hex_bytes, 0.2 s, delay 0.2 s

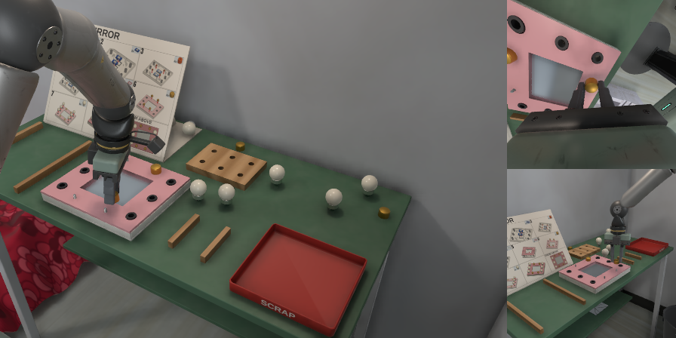R -278 625 772, -15 99 -2, -2 -2 -100, 25. Base. Camera 702, 2 58 81, 100 -3 0

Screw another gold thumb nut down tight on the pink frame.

8007FD806800800800E25800800800
